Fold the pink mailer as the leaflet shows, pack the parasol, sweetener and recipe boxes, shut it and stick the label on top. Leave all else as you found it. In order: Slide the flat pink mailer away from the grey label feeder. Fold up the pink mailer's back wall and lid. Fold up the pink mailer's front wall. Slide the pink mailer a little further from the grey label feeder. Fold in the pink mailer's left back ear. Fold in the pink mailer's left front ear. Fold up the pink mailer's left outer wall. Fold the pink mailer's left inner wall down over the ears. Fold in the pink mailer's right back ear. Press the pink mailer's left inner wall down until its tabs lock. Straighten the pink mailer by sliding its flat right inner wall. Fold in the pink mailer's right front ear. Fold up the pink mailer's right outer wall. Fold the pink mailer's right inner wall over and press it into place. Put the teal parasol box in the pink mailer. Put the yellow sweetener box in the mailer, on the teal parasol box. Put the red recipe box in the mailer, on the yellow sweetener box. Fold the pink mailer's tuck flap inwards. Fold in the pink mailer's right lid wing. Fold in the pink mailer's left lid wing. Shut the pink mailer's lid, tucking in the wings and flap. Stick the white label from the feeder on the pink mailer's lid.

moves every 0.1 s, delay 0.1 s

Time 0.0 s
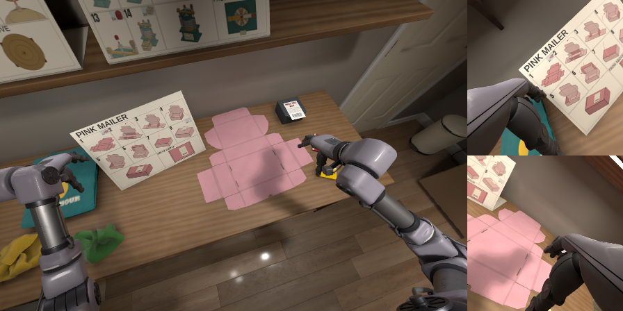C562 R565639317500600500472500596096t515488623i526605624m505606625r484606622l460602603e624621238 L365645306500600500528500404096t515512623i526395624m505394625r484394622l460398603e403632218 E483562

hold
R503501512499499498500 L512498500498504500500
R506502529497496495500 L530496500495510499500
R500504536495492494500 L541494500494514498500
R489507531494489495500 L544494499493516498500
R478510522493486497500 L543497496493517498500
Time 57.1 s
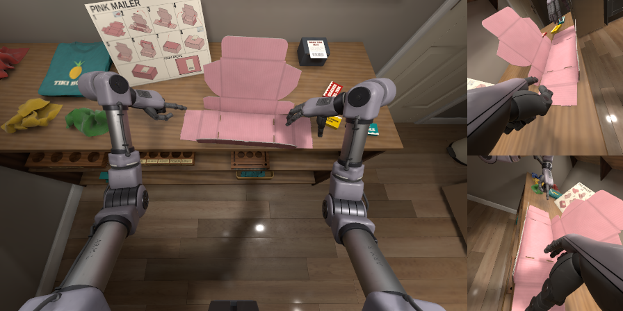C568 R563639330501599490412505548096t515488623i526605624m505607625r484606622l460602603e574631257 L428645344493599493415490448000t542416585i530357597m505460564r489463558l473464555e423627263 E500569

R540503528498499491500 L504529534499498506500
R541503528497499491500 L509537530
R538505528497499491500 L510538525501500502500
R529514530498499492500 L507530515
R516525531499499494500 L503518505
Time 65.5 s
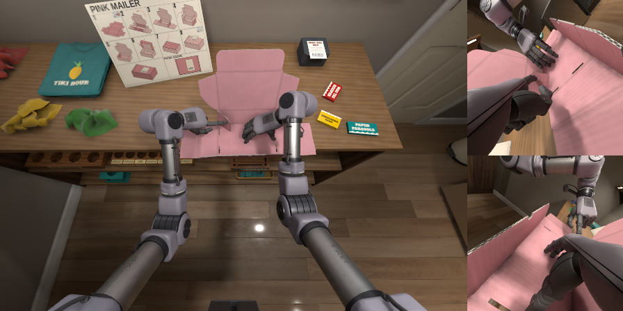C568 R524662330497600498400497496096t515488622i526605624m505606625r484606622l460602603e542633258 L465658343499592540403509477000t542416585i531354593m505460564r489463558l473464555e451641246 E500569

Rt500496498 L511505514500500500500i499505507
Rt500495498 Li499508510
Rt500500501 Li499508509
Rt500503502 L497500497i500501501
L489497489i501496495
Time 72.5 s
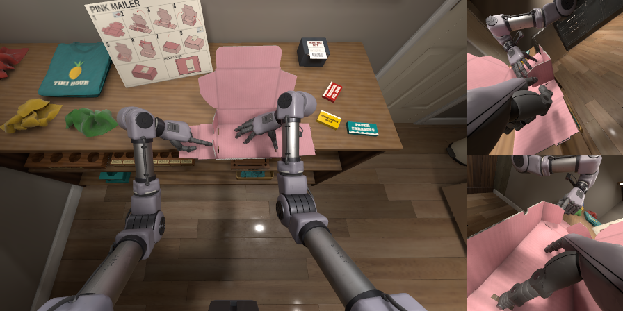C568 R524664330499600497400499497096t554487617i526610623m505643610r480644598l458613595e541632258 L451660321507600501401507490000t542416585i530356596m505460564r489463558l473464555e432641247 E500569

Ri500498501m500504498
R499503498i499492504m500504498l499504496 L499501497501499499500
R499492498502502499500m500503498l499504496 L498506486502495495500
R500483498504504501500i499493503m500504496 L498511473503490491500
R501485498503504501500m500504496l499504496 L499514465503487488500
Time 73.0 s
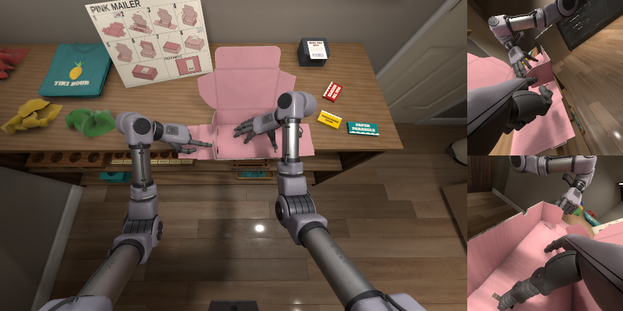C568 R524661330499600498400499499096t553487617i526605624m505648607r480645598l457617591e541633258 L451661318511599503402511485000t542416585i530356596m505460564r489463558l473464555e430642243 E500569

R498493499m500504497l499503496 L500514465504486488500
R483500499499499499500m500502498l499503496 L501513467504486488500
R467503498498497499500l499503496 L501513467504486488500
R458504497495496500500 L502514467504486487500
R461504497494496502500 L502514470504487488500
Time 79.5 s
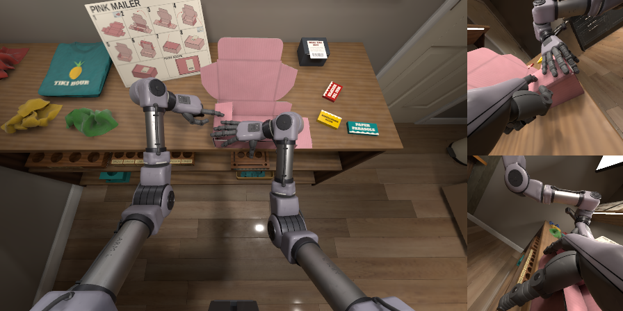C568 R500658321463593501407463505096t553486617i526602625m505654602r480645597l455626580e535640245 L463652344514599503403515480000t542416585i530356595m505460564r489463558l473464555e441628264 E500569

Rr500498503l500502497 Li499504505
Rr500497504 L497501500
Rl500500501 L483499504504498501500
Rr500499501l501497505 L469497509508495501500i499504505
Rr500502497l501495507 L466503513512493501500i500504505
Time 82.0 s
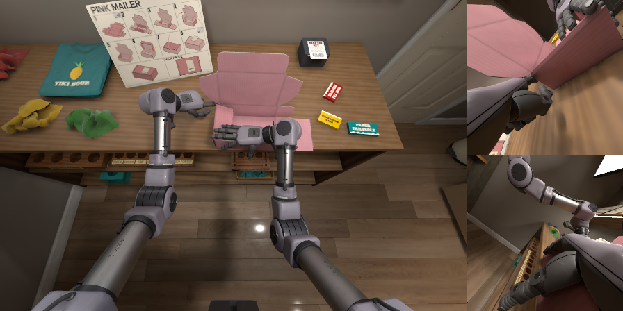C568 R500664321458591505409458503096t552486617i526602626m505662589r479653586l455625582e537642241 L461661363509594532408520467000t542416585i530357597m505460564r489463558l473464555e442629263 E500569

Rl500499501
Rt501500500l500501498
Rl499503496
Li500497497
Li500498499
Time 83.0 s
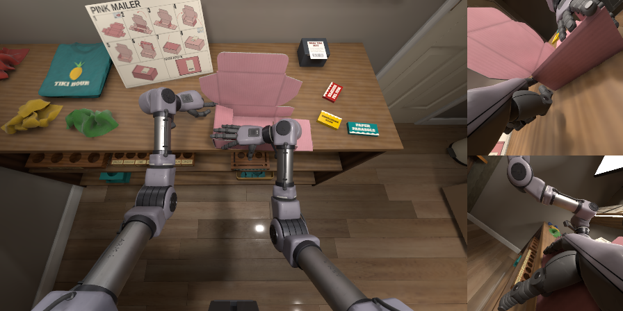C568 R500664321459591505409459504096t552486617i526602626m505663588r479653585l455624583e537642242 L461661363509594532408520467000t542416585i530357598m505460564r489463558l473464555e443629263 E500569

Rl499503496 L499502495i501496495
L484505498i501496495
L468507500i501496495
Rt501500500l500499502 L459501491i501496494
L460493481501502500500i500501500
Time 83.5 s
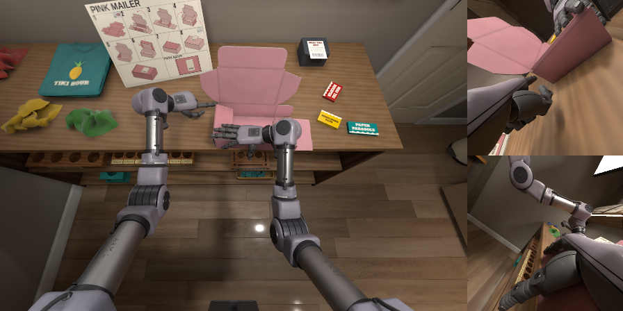C568 R500664321459591504409459504096t552486618i526602626m505663588r479653585l455626580e537642242 L453662363510594532407521469000t542416585i531353592m505460564r489463558l473464555e438629264 E500569

L470489472498506498500i500503504
Rt501500499l500498502 L480486472495509497500i499505506
L490485478493512496500
Rl501497503 L497487482492514495500
L500488485491514494500
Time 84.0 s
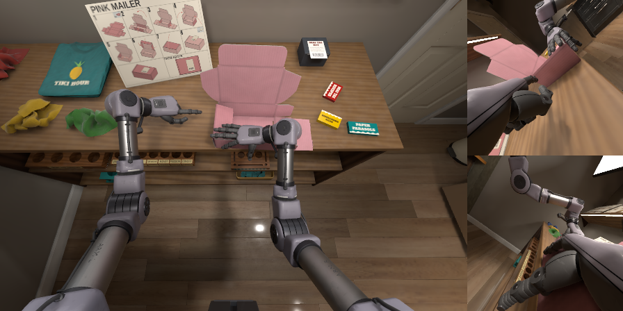C568 R500664321458591504409458504096t554486617i526602626m505663588r479653585l455624582e538642242 L441656350518595525405523481000t542416585i530357596m505460564r489463558l473464555e423631259 E500569

L501489486492513495500
L501492490495509496500
hold
hold
L501501499499500500500
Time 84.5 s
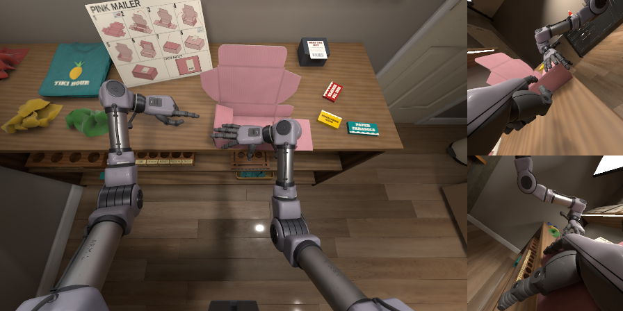C568 R500664321458591504409458504096t554487617i526602626m505663588r479653585l455624583e538642242 L441652345527595513404528493000t542416585i530357597m505460564r489463558l473464555e419626263 E500569

Lt502516517i498517516m500503517r501503516l501504512
Lt482558539i493561529m500479553r500483552l499493540
Lt478565536i494554525m500456558r497459558l493461552
Lt478554520i497533510m500454537r497452539l490451539
L500500499t487533503i500505501m500469510r497469512l492460514
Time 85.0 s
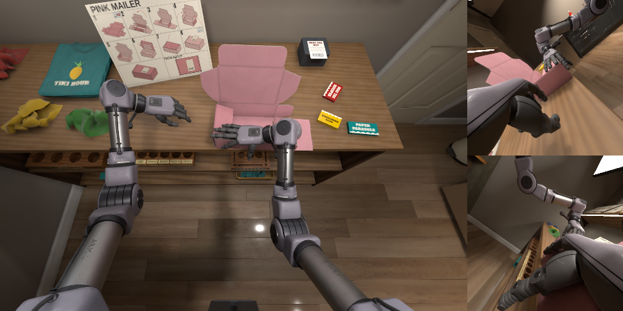C568 R500664321458591504409458504096t554487617i526602626m505663588r479653585l455624583e538642242 L442652345527596512404528493036t526472624i524411625m505432622r488438616l470443606e420625263 E500569

Lt492517500m500487501r499484502l496479499
L503499499r499490501l498491498
L517493499498502499500l499495499
L533485499496504497500m500499500
L542480500496506497500
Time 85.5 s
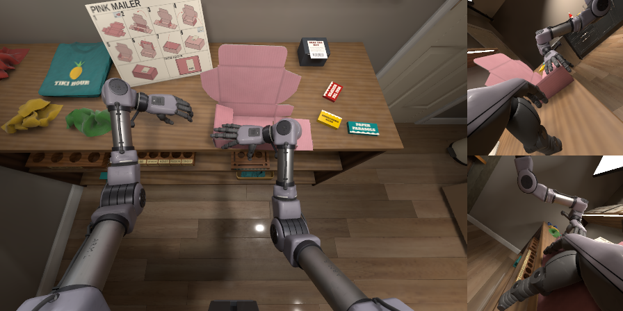C568 R500664321458591504409458504096t554487617i526602626m505663588r479653585l455624583e538642242 L446650345528595510404529495069t516496625i524411626m505411625r485411621l463411609e421625264 E500569

L542479499496506497500
L542480499495506497500
L539481499495505497500
L525488499497503498500
hold
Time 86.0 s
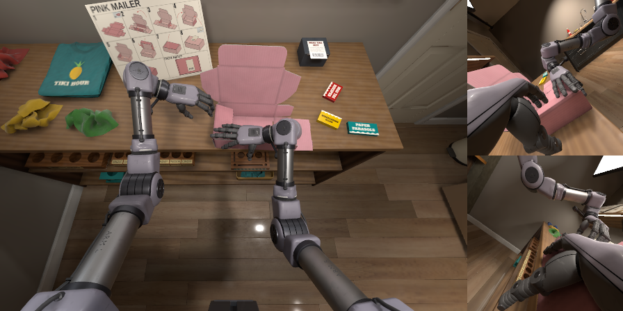C568 R500664321459591504409458504096t554487617i526602626m505663588r479653585l455623583e537642242 L468639345534594500406534502070t516496625i524411626m505411625r485411621l463412609e436621271 E500569

hold
L500501499
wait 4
L501501499
hold
hold
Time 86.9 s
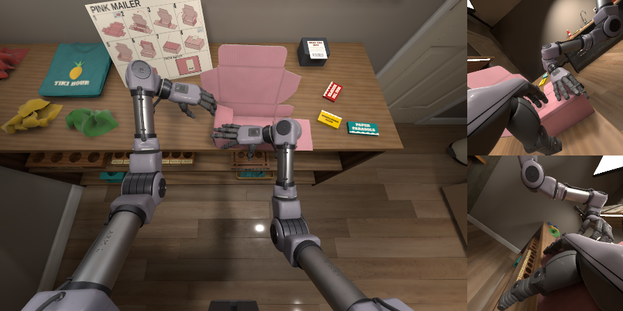C568 R500664321458591504409458504096t554487617i526602626m505663588r479653585l455623583e538642242 L468639345534594500406534502070t516496625i524411626m505411625r485411621l463412609e437621271 E500569

hold
L517505498500501501500t499499500i500501500m500502500r500502500l500501500
L531510497500501504500t499496500i500504500m500505500r501505500l501504500
L531512497500501507500t500496500m500505500r501505500l501503500
L519510499500500509500t500496500i500504500m500505500r500505500l500500499
L512509499500500509500t500496500i500504500m500505500r500505500l499498498
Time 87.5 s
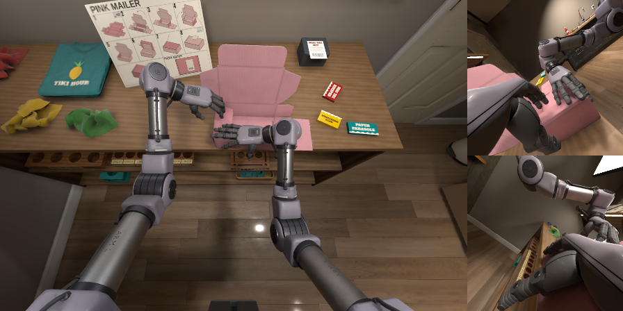C568 R500664321458591504409458504096t554487617i526602626m505663588r479653585l455623583e537642242 L477642344529596499404529503063t515493625i524414626m505415625r486415621l465419611e445621271 E500569

L511509499500500509500t500496500i500504500m500505500r500505500
L508510498500500508500t500496500i500505500m500505500r500505500l499494498
L505512499501500507500t500496500i500505500m500505500r500505500
L504513498501500507500t500496500i500505500m500505500r500505500l499496500
L504514499500500506500t500496500i500505500m500500501r500505500
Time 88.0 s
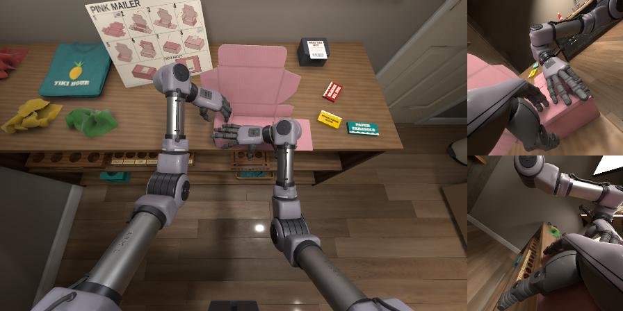C568 R500664321458591504409458504096t554487617i526602626m505663588r479653585l456623583e538642242 L482647344514599500401514503050t515487625i523421626m505423625r487423621l464413609e454620270 E500569

Rt498500501l500500501 L503515498499500506500t500496500i499505500m500499501r500504500
Rt496500501 L502515498500500506500t500496500i499506500r500504500
Rt496500501 L503514499500500505500t500496500i500500499r500501500
L503514498500500505500t500496500i500499500r500499500
Rt500499500 L499512498500500504500t500496500i500498500
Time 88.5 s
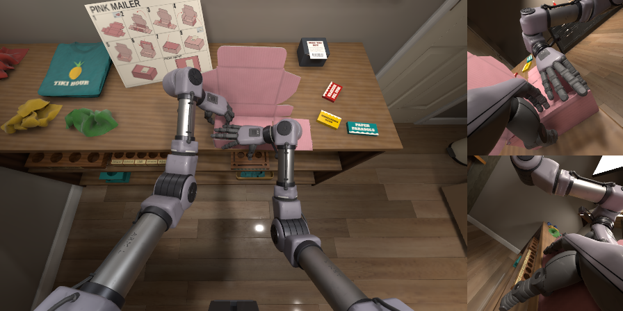C568 R501664321458591504409458505096t551487618i526602626m505663588r479652586l456622585e538642242 L484653344505600500400505503041t515481625i523427625m505423626r487429621l463412609e459620270 E500569

Rt503500499 L497511498500500503500t500500499m500501500
L496512498t500493499i500504500m500503499
L495512498499499502500t500494499
L494511498
L493511498i500504500r500500501
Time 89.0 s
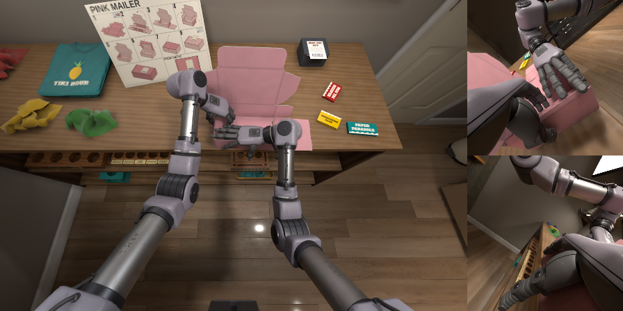C568 R501664321458591504409458505096t553486617i526602626m505663588r479652587l456622585e538642242 L484656344502600501400502503040t515479624i523425625m505422625r487426621l463412609e460620269 E500569

L492511498
L491511498r500501500
L490511498t500495499
L490511498499499503500r500501500
hold
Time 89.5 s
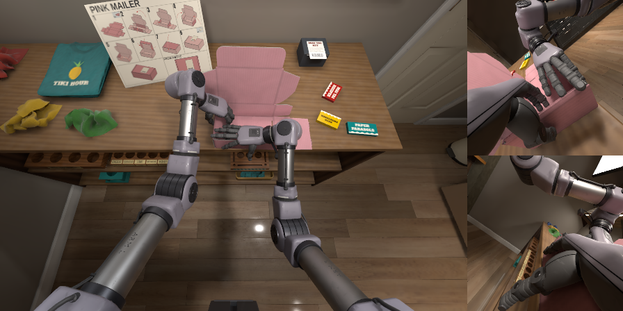C568 R501664321458591504409458505096t553487617i526602626m505663587r479652587l456622585e538642242 L483656345503600501400503503040t515477624i523423625m505421625r487425622l463412609e459620269 E500569

Rt499500500 L494510496r500501500
hold
hold
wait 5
L497507497
R500507496 L499505497
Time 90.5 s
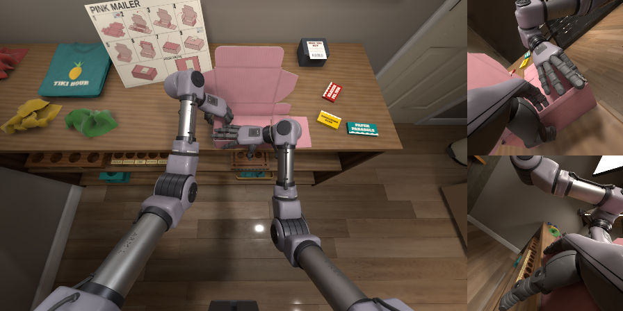C568 R501664321458591504409458505096t552486617i526602626m505663587r479652588l456622585e538642242 L482656345502600501400502503039t515476624i523423625m505421625r487425622l463412609e458620269 E500569

R501492496
R501474495496499494500
R502461495m500490513r501494508
R503454496499500497500m500490511r500497503
R503454496t501500500m500497503
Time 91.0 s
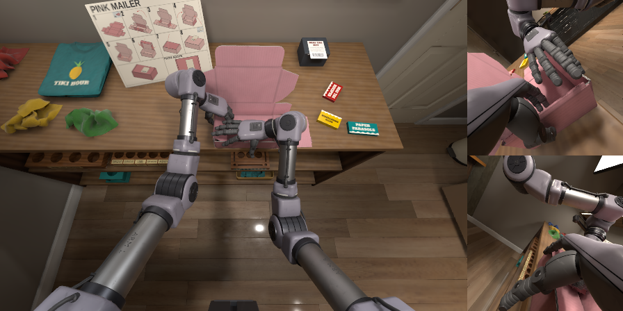C568 R502652320462593501408462505096t552486617i526602626m505652603r480643600l456622585e536641244 L483656345501600501400501502039t515477624i523424625m505422625r487425622l463412609e459619270 E500569

R502458496m500502498
R501474497m500505495
hold
hold
R500501499
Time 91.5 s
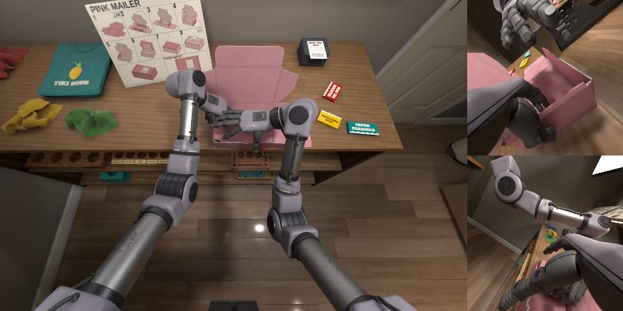C568 R503638319463593501407463506096t553487617i526602626m505653602r480641601l456622585e535638249 L483656345501600501400501502039t515477624i523424625m505422625r487426622l463412609e459619270 E500569

Rt508502499i501509497m500494506r501494506l501496504
Rt515506496i501508497m500488512r501488510l501495506
Rt514524499m500488511r501488510l501497504
Rt505537501i501506497m500487510r501487509l501496504
Rt498538500i501506497m500486509r501486508l502490508
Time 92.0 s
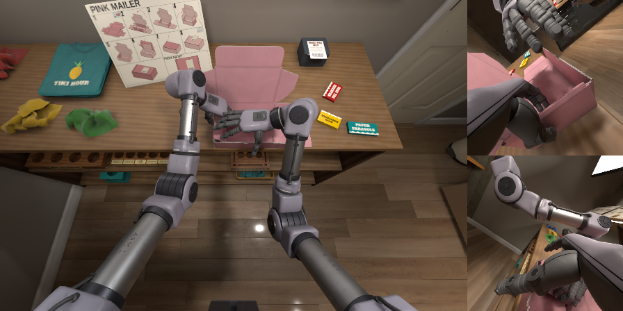C568 R503638319463593501407463506096t568502615i526610623m505641614r482629611l457618590e535638249 L483656345501600501400501502039t515477624i523424625m505422625r487426622l463412609e459619270 E500569

Rt493537497i501506497m500486509r501486507l502490508
Rt491535492i501508496m500485508r501486506l502490507
Rt489532487i501507495m500485506r501485505l502489506 Lt501495499i500504500m500502500
Rt488529484m500485506r501485504l502489506
Rt488524484i501506496m500484504r501485503l503488505
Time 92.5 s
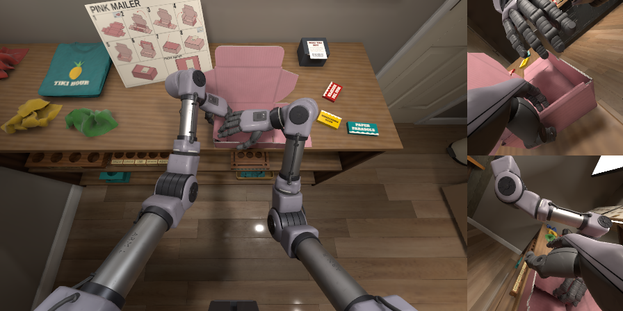C568 R503638319463593501407463506038t554565604i527620618m505615628r484603623l461600603e535638249 L483656345501600501400501502039t515477624i523424625m505422625r487426622l463412609e459619270 E500569

Rt491517486i501506496m500484503r501485502l503488504
Rt493510489i501506496m500484502r501485501l503488503
Rt495505492i501505496m500484501r501485500l503488502
Rt496503494i501505496m500484500r501485499l503488502
Ri501505496m500484499r501485498l503488501
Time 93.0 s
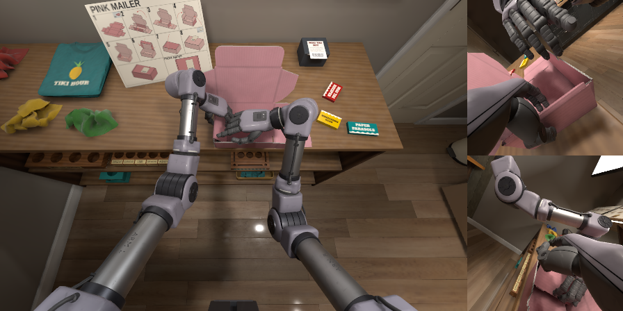C568 R503638319463593501407463506011t543582587i528626614m505591631r486581624l465582608e535638249 L483656345501600501400501502039t515477624i523424625m505422625r487426622l463412609e459619270 E500569

Rt499501498i501505496m500485498r501486497l503488500
R500501498i501505496m500485497r501486496l503488499
Ri501505496m500485497r501486495l502488498
Ri501505496m500486496r501487495l502488498
Ri501505496m500486495r501488494l502489497
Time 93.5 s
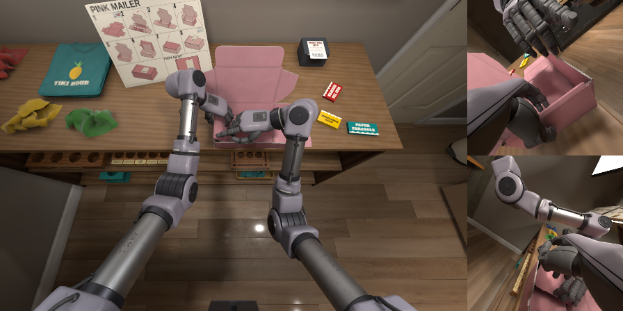C568 R503638318463593501407463506000t542583585i529630611m505566628r488557619l469562607e535638249 L483656345501600501400501502039t515477624i523424625m505422625r487426622l463412609e459619270 E500569

Ri501505496m500486494r501488493l502489496
R510500503500501498500i501505495m500487493r501489492l502489495
R529498511501503496500i501505495m500488492r501489492l502490495
R544496518502504494500m500488491r501490491l502490494
R549495520502505494500i501505495m500489491r501491491l502491494
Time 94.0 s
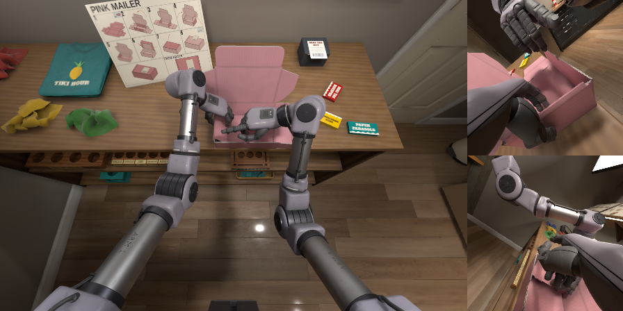C568 R511637322467594503406467508000t542584585i529636605m505544617r490538607l472544601e540638250 L483656345501600501400501502039t515477624i523424625m505422625r487426622l463412609e459619270 E500569

R549495519502505494500i501505495m500490490r501491490l502491493 L498505498
R550496519502505494500i501504495m500490490r500492490l502492493
R549496519503504494500i501504495m500491489r500493490l501492492
R549496520503504493500i501504495m500494491r500494490l501493492
R550497519503505493500m500497493r500497492l501494492
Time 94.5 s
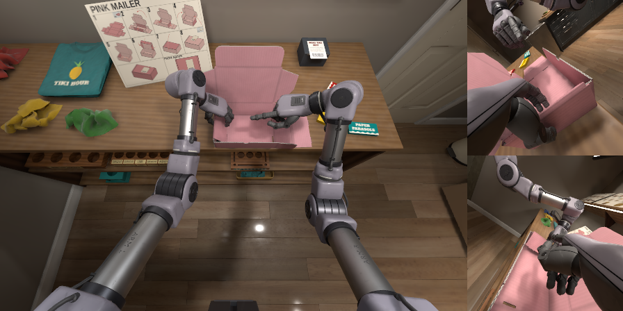C568 R537635332478597509404477514000t542584585i530641600m505528600r491525591l475530589e563633257 L483656345501600501400501502039t515477624i523424625m505423625r487426622l463412609e459619270 E500569

R550500516504505494500i501504495m500499495r500499494l501496493
R551503513506504494500m500499495r500500495l500498494
R552505511508503494500m500500495r500501495l500499496
R551506509509503494500m500500495r500501496l500500496
R551508508509503494500m500501496r500501496l500500496
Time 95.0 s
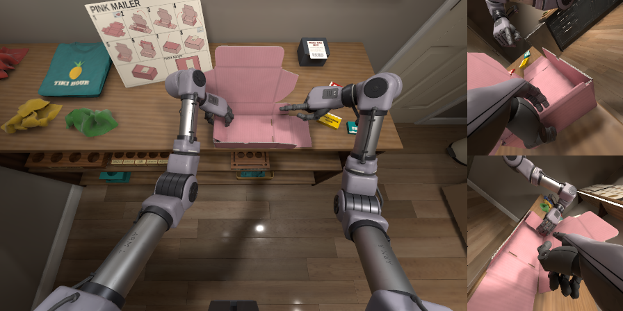C568 R565635341490597520403486519000t542584585i531646594m505526591r491523580l476525579e581626259 L483656345501600501400501502039t515477624i523424625m505423625r487426622l463412609e459619270 E500569

R550512511508503494500m500501496r500501496l500500496
R546518516507502495500m500501496r500501496l500500496
R536526521505501497500m500501495r500501496l500500496
R529534526503501498500m500501495r500502496l500501497
R519536531502501499500m500501495r500502496l500501497
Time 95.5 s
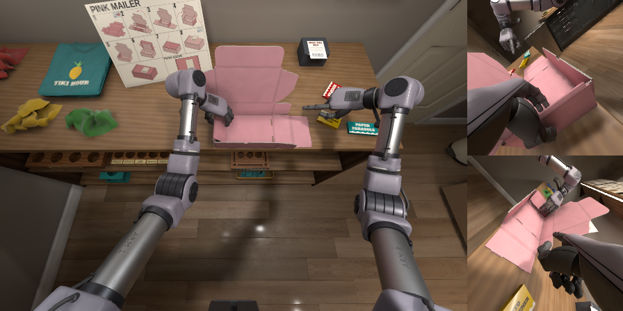C568 R589645350498595531403491521000t542584585i531646594m505527583r490525574l476525572e592621257 L483656345501600501400501502039t515477624i523424625m505423625r487426622l463412609e459619270 E500569

R510533535503501499500m500501496r500502497l500501497
R503528535504501498500m500502496r500502497l500501497
R497522532505502497500m500502496r500502497l500501497
R493516530507504496500m500502496r500502497l500501497
R493512525507504496500m500502496r500502497l500501497
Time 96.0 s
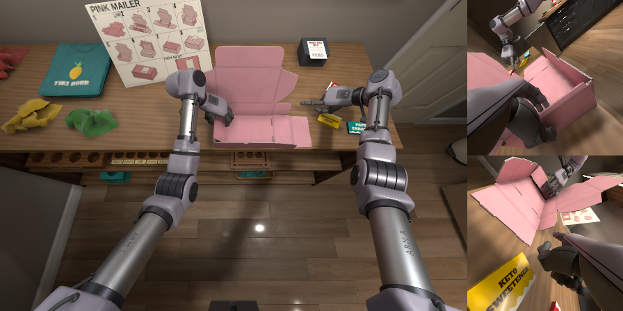C568 R593659367501593537403491524000t542584585i531646594m505530576r490529568l475527567e584606273 L483656345501600501400501502039t515477624i523424625m505423625r487426622l463412609e459619270 E500569

R494508515m500502496r500502497l500502497
Rm500502496r500503497l500502497
Rm500503497r500503497l500502497
Rm500503497r500503497l500502497
R495501500m500503497r500503497l500502497
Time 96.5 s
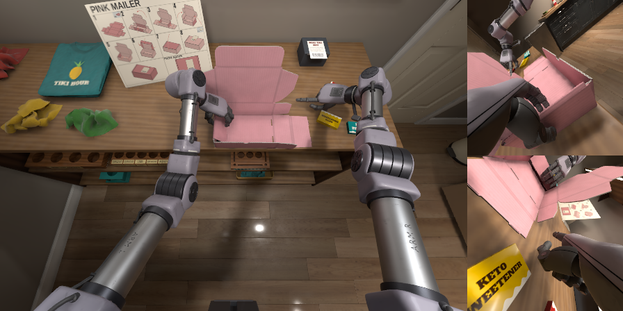C568 R591661373504591542404493526000t542584585i531646594m505534570r489533563l475530562e581597279 L483656345501600501400501502039t515477624i523424625m505423625r487426622l463412609e459619270 E500569

R483504501499499501500m500503497r500503497l500502497 L498505498
R470506501498497501500m500503497r500503497l500502497
R466505498498497501500m500503497l499502497
R469503492499498502500l499502498
R483501481l499502498
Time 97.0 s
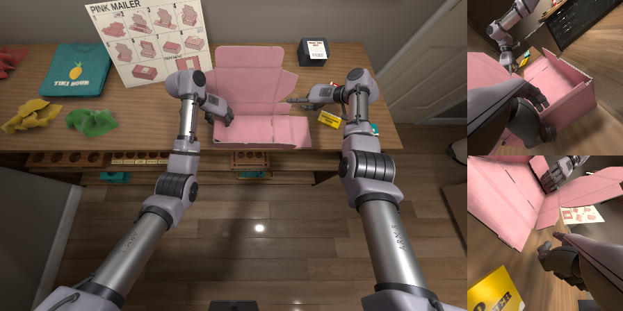C568 R580663373502592540403492523000t542584585i531646594m505539565r489537559l474533557e576603278 L482656345501600500400501502038t515477624i523424625m505423625r487426622l463412609e459619270 E500569

R497497473500499501500m500501499l499503498
R503496467
R500496467i500501498
R494497468i500503495
R487497470
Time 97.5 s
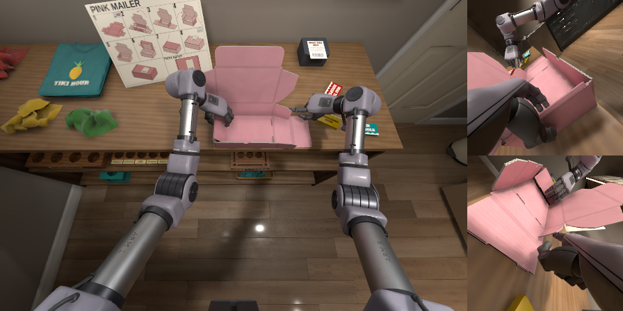C568 R577661359501592540403491522000t542584585i531645595m505540564r489537558l473536555e579624262 L482656345501600500400501502038t515477624i523424625m505423625r487426622l463412609e459619270 E500569

R480497475
R475498480
R470499487
R468500494
R468500503
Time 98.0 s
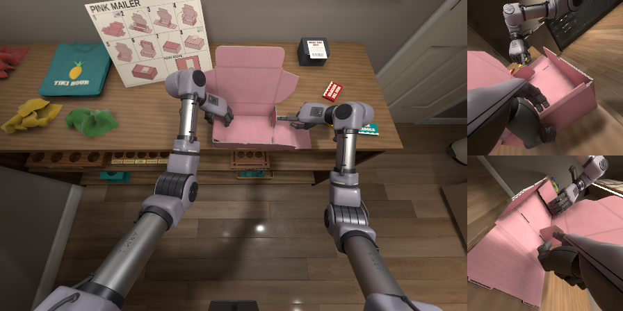C568 R565660349501592540403491522000t542584585i531646594m505540564r489537558l473536555e576635250 L482656345501600500400501503038t515477624i523425625m505423625r487426622l463412609e459619270 E500569

R471502510i501504494
R473503517
R478503520i501504494
R488501514i500503494
R496500505
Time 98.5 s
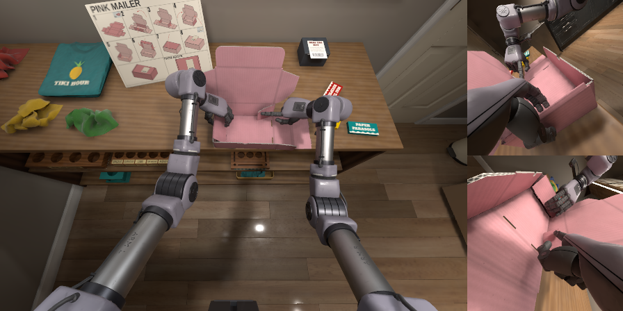C568 R551661356500592540403491522000t542584585i531649589m505540564r489537558l473536555e562633257 L482656345501600500400501503038t515477624i523425625m505423625r487426622l463412609e459619270 E500569

Ri500501498
R502501497
R510499488
R519498479
R527498479
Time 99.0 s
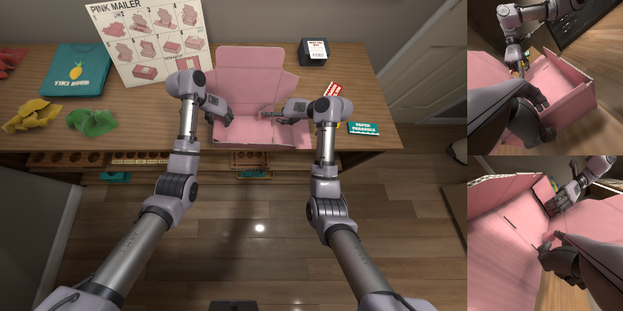C568 R554660353500592540403491522000t542584585i531649590m505540564r489537558l473536555e564634256 L482656345501600500400501503038t515477624i523425625m505423625r487426622l463412609e459619270 E500569

R532499486i500501499
R535499495i500499502
R533501500i500497504
R521501502i499496505
Ri500497504
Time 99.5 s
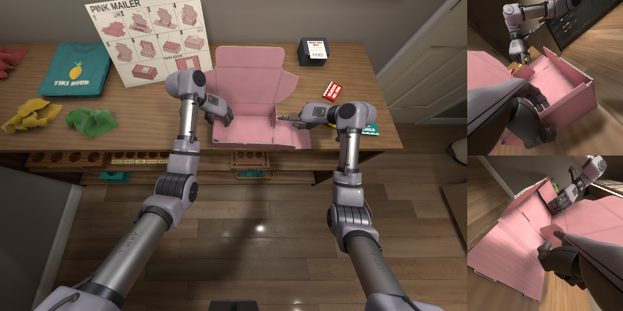C568 R570660349500592540403491522000t542584585i531647593m505540564r489537558l473536555e578634250 L482656345501600500400501503038t515477624i523425625m505423625r487426622l463412609e459619270 E500569

Ri500497503
R499500499
hold
R500500499499501500500
R500499497496506504500
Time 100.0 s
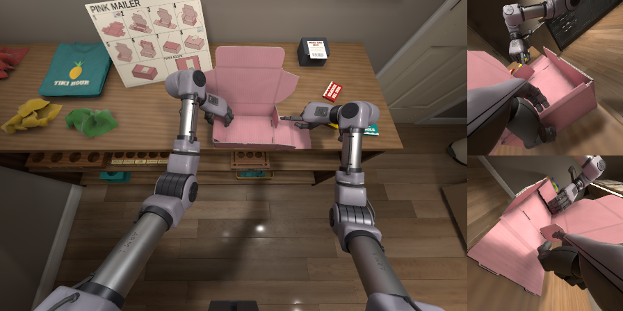C568 R571660349500592540403491522000t542584585i530643597m505540564r489537558l473536555e580633251 L482656345501600500400501503038t515477624i523425625m505423625r487426622l463412609e459619270 E500569

R501498496493511508500
R501498494492513510500
R501498495492514511500
R500498494491514511500
R499497495491514511500
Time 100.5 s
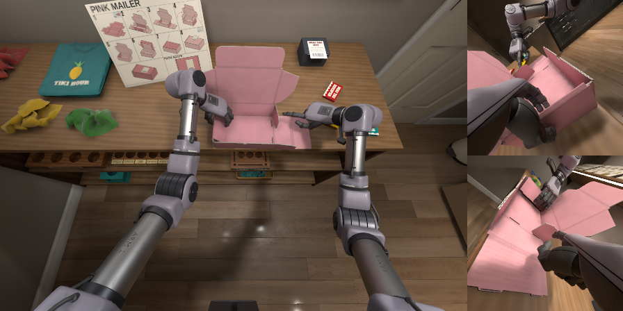C568 R571659347493596529412480543000t542584585i530643597m505540564r489537558l473536555e582634248 L482656345501600500400501503038t515477624i523425625m505423625r487426622l463412609e459619270 E500569

R499497495491513511500
R498497495491513511500
R497496496492513511500
R496497496492513512500
R496497496491513512500 Lt502495500
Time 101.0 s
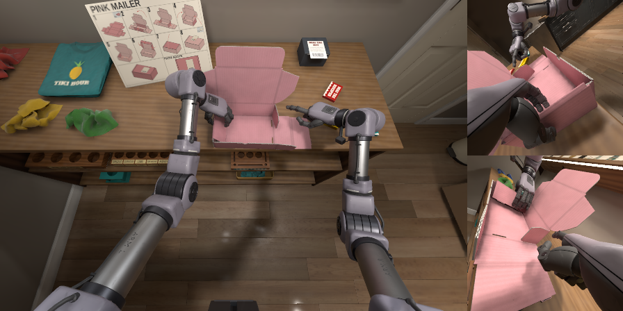C568 R569657344479596517430473566000t542584585i530643597m505540564r489537558l473536555e585635245 L482656345501600500400501503038t515477624i523425625m505423625r487426622l463412609e459619270 E500569

R495496496491513512500
R494496496491512512500
R494497496491512512500
R493496496491512512500
R492496497491512513500
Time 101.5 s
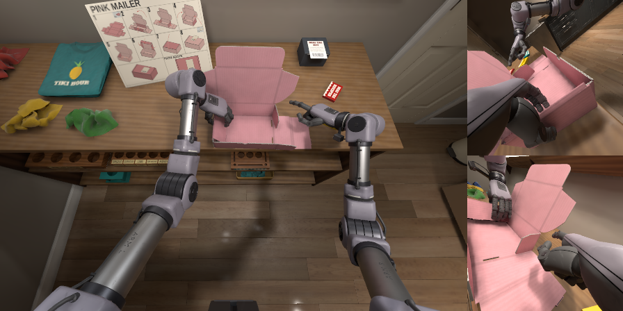C568 R566654342461592508453473584000t542584585i530643597m505540564r489537558l473536555e586636241 L482656345501600500400501503038t516477624i523425625m505423625r487426622l463412609e459619270 E500569

R491496497491511513500
R491496497492511513500
R490496497492511513500
R489496497491511513500
R489496497491511513500
